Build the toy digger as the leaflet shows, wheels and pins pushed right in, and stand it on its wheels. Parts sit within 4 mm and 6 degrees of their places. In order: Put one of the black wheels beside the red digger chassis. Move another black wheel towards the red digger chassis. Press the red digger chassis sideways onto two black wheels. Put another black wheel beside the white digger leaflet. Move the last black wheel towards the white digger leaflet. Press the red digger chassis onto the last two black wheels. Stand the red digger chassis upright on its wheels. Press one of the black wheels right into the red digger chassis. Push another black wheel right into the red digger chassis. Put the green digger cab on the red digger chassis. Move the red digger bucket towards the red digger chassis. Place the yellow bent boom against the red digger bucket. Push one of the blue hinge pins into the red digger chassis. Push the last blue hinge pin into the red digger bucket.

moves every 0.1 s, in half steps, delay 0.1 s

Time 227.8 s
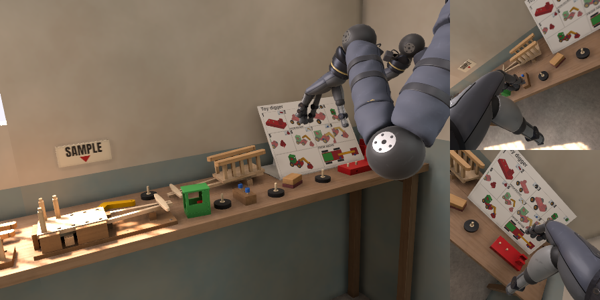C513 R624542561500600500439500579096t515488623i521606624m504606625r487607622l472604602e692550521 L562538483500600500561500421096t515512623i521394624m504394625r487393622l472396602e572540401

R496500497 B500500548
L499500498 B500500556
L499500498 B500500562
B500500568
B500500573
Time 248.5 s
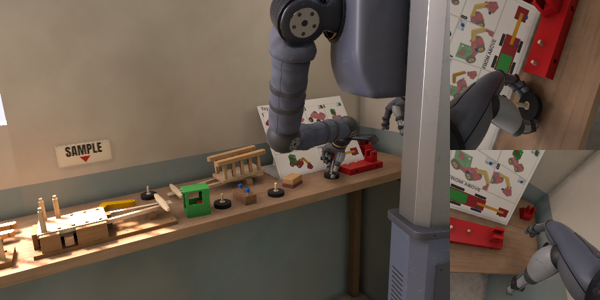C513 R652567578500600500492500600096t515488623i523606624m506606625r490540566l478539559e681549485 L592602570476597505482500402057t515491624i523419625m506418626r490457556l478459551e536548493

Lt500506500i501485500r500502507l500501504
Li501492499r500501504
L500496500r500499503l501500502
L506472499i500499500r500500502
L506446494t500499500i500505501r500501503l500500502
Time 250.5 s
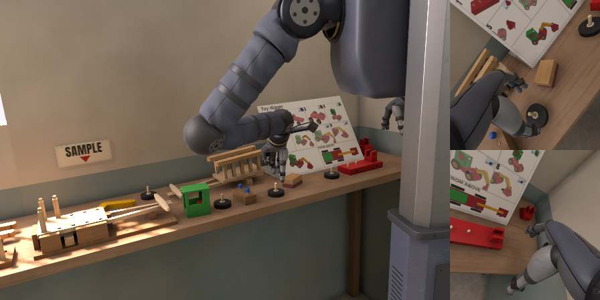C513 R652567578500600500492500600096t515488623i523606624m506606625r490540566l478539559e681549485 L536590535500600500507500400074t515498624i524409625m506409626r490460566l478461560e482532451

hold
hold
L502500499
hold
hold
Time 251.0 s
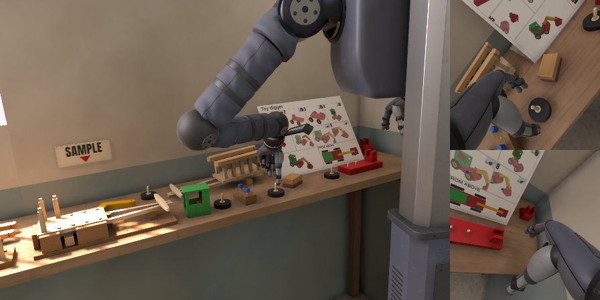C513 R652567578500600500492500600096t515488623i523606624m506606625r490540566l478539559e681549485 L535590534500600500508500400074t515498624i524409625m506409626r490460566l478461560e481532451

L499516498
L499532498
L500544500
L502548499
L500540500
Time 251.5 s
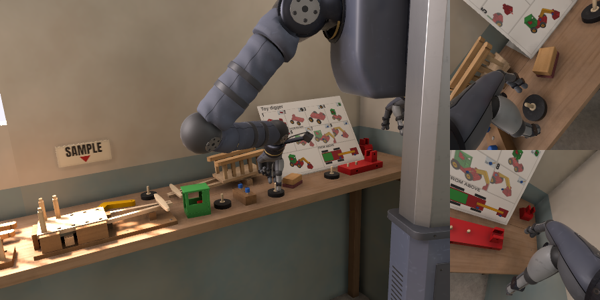C513 R652567578500600500492500600096t515488623i523606624m506606625r490540566l478539559e681549485 L535599534500600500508500400074t515498624i524409625m506409626r490460566l478461560e484535449

L500528500
L500514500
hold
hold
Lt500492500i500508500m500508500
Lt500489500i500512500m500512500
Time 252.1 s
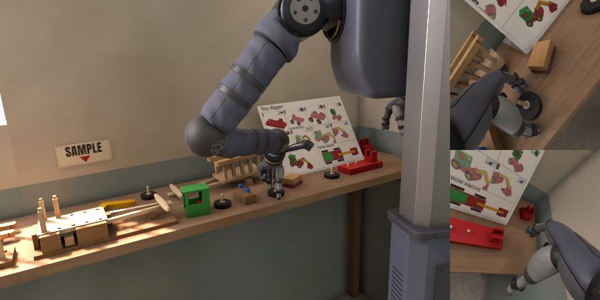C513 R652567578500600500492500600096t515488623i523606624m506606625r490540566l478539559e681549485 L535603534500600500508500400073t515497624i524409625m506409625r490460566l478461560e485536449

Lt500489500i500512500m500512500
Lt500490500i500505500m500505500
Lt501497500i500504500m500505500
Lt501495499i499504499m500504499
Lt502478496i499513498m500512497r500500498l501499498
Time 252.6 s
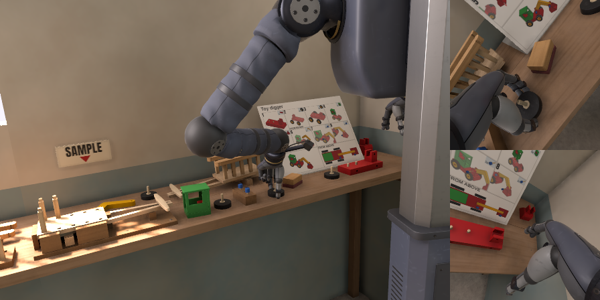C513 R652567578500600500492500600096t515488623i523606624m506606625r490540566l478539559e681549485 L535603534500600500508500400051t515488625i524421625m506421625r490460566l478461560e485536449

Lt504461490i498520496m500518495r500500497
L501488497t504456486i498522495m500519494r500500497l501499497
L502462499t504455485i498524494m500522493r500500497
L513438507t504459487i498523495m500521494r500500497l500500498
L534426513t503465490i497520496m499518495r500500497l500500498
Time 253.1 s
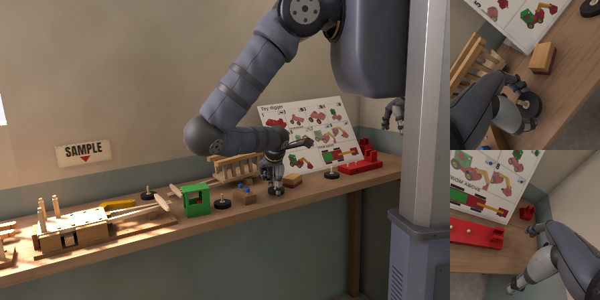C513 R652567578500600500492500600096t515488623i523606624m506606625r490540566l478539559e681549485 L535597534500600500508500400047t514485624i525423625m507423625r490460562l479460556e484535450

L555430518t503472494i497515498m499514497r500500497l500500498e523522538
L571446523t503480497i498511499m500510498l500499498e544536547
L581466529t502486498i499509499m500508499r500499497l500499498e564548552
L588486532t501489499i499507499m500506499l500499498e576548552
L590504531t501492499i499506499m500504499l500499498e580542548
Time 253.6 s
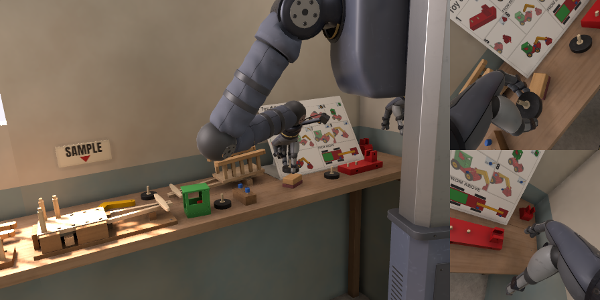C513 R652567578500600500492500600096t515488623i523606624m506606625r490540566l478539559e681549485 L553583540500600500508500400049t515487624i524423626m506423626r490459558l478459553e497545462

L587520530t501490499m500505499r499499499e579536541
L578536526t501483498i499509499m500508498r499498500e571528530
L562552521t502474495i498513498m500511497e558520519
L544552515t502470493i498515497m500514496r500499500e541512509
L530542509i498516497e528508505
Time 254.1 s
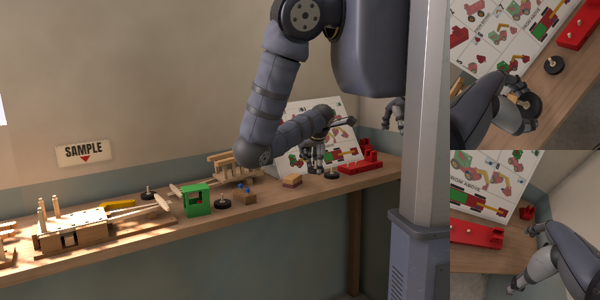C513 R652567578500600500492500600096t515488623i523606624m506606625r490540566l478539559e681549485 L574592547500600499508499400048t515486624i524424626m506423625r490457557l478458551e515552470

L519526506t502473495i499515497m500513497r500500499e515504503
Lt502475496i499514498m500512497
Lt502478497i498512498m500511498
L499500498t502482497i498510498m500508498r500499499
Lt502485498i499508498m500507498
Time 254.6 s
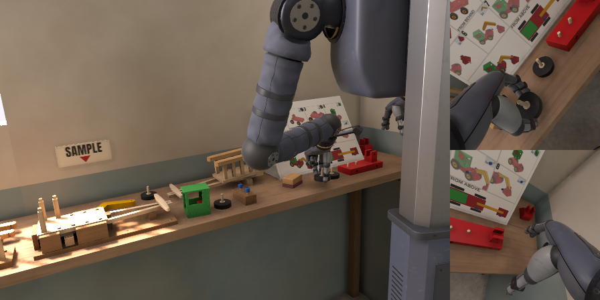C513 R652567578500600500492500600096t515488623i523606624m506606625r490540566l478539559e681549485 L577597548500600500508500400048t514487625i524424626m506423626r490457556l478458551e517552470

L500504500t501488499i499507499m500505499
L500510500t501484498i499508499m500507498
L500518500t502477496i498512498m500510497
L497524499t502472495i498514498m500512497
L497522499
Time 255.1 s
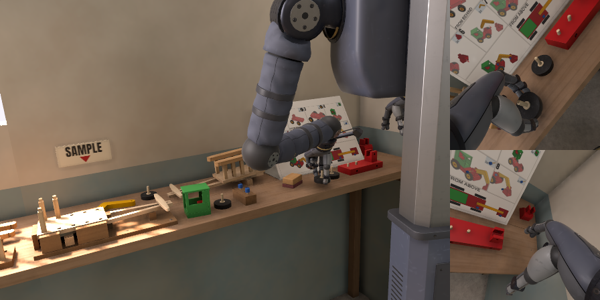C513 R652567578500600500492500600096t515488623i523606624m506606625r490540566l478539559e681549485 L577600548500600500508500400048t515487624i524424625m506424625r490457556l478458551e518552470

L500516500
Lt502475495
L500502500t502477496i499513497m500511497
Lt501479497i499512498m500510498
Lt501480497i499511498m500509498
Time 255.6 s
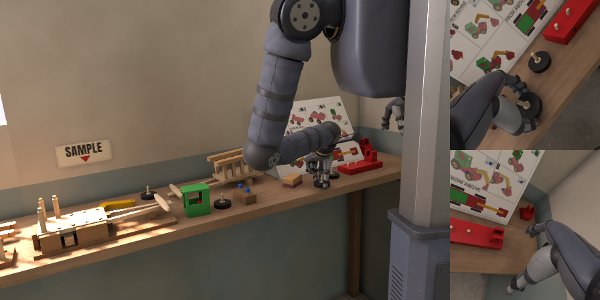C513 R652567578500600500492500600096t515488623i523606624m506606625r490540566l478539559e681549485 L577603548500600500508500400048t515487624i524424626m506424625r490457556l478458551e518552469

hold
Rt500508501i500489501m500492500 Lt501490499i499505499m500505499
Rt500512501i500485501m500488500 Lt501500500i500501500m500501500
Rt500513501i500487500m500488500 Lt500501500i500499500m500499500
Rt500512500i501489500m500488500 Lt500502500i500497500m500497500
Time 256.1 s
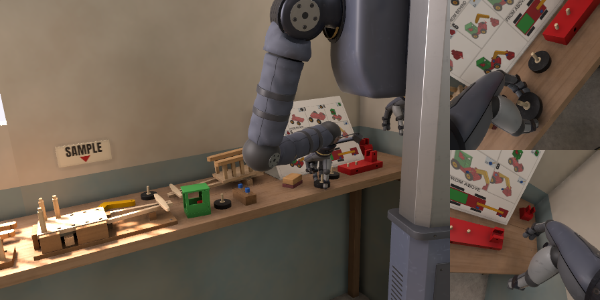C513 R652567578500600500492500600078t515499624i523591625m506595625r490540566l478539559e681549485 L577603548500600500508500400051t515489625i524423626m506423625r490457556l478458551e518552469

Rt500513500i501488500m500488500 Lt500502500i500496500m500495500
Rt500511500i500495500m500488500 Lt500506500i500490500m500490500r500501502l500501501
Rt500505500i500496500m500495500 Lt500507500i499486500m500487500r500504504l500500503
Rt500503500m500496500 Lt500504500i499487499m500488500r500501505l500501503
Rt500509499i499493499m500496499r500500499 Li499494500m501491500r500501503l501502506
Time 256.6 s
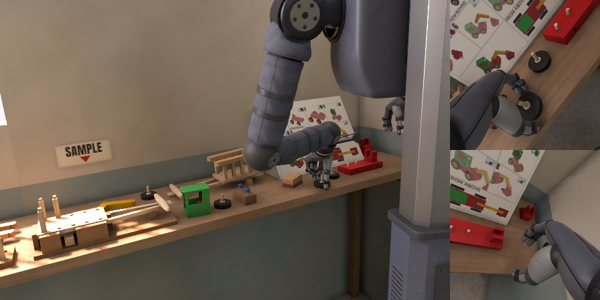C513 R652567578500600500492500600053t515513624i524580625m506581625r490540566l478539559e681549485 L577603548500600500508500400071t515496625i524409625m506410625r490459560l478459554e518552469

Rt500502500i500499500m500498500r500501500 Li500501500r500499504
R498502501500494500500t500499500r500500501 L500478500i500504500
R497504504502484499500r500500501 L501436502m500499500r500500503l500500502
R494508506504476498500 L501428502m500504500
R492510507504470498500 L500462500m500505500r500500502
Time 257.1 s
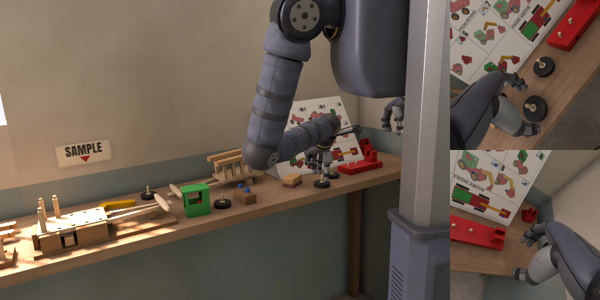C513 R651568579501600501481499598050t515514624i524579625m506579625r490540566l478539559e683548485 L577593548500600500508500400072t515496625i523411625m507406625r490459564l478461559e518552471

R492510507504466498500 Lr500501501
R492510507505464497500 Lr500501501
R490512507506462499500
R490512507504462500500
R492510507504464498500
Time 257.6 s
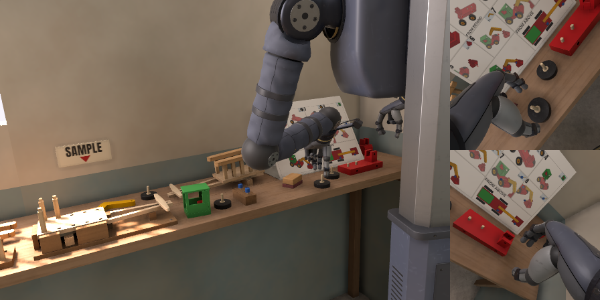C513 R648571581502600506449496586050t515514624i524579625m506579625r490540566l478539559e690544488 L577592548500600500508500400070t515496625i523411625m507410625r490460566l478461559e518552471

R491512505504464498500
R492512507505464497500
R492512507505464497500
R492510507504464498500
R492510507504464500500
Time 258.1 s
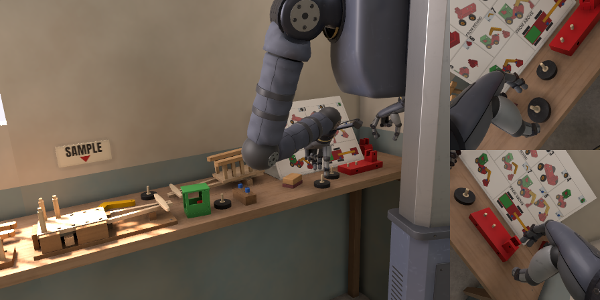C513 R646574583502599510423495563050t515514624i524579625m506579625r490540566l478539559e694540492 L577592548500600500508500400070t515496625i523411625m507410625r490460566l478461559e518552471

R492510507504464500500
R492512507504464498500
R490510507505464497500
R490510507505464497500
R492512507504464498500
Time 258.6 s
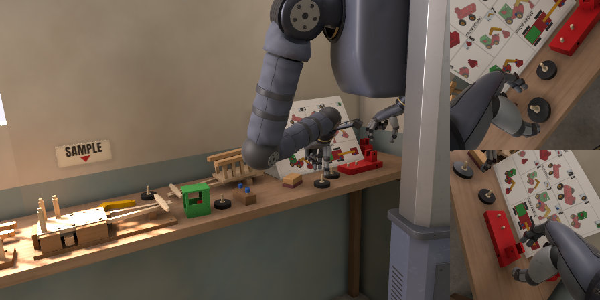C513 R644577585499599515406494533050t515514624i524579625m506579625r490540566l478539559e694536499 L577592548500600500508500400070t515496625i523411625m507410625r490460566l478461559e518552471

R492512507504464498500
R492510507505464497500
R492510507505464497500
R492512507504464498500
R490512507504464498500
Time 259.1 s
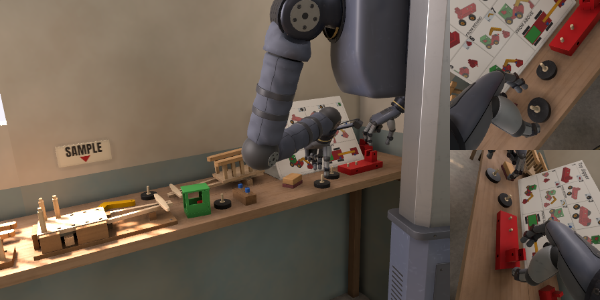C513 R642580587495598518400496498050t515514624i524579625m506579625r490540566l478539559e690534508 L577592548500600500508500400070t515496625i523411625m507410625r490460566l478461559e518552471

R490510507505464497500
R492510507505464497500
R494510506504466498500
R495510507504468498500
R494508506504472498500
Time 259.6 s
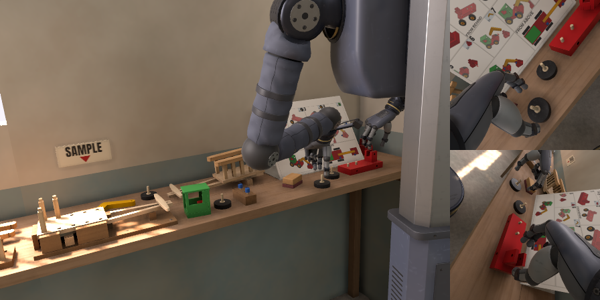C513 R639583589491598520406498466050t515514624i524579625m506579625r490540566l478539559e684530517 L577592548500600500508500400070t515496625i523411625m507410625r490460566l478461559e518552471

R496506505504480498500
R496504502502488499500
hold
hold
R500500500499500498500
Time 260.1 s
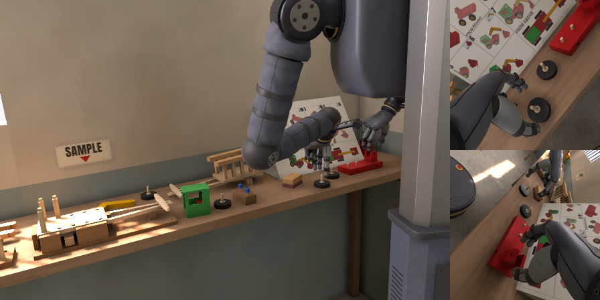C513 R638584590490597520410500456050t515514624i524579625m506579625r490540566l478539559e682529519 L577592548500600500508500400070t515496625i523411625m507410625r490460566l478461559e518552471

hold
R500500500
R501508502
R500522504
R497536506
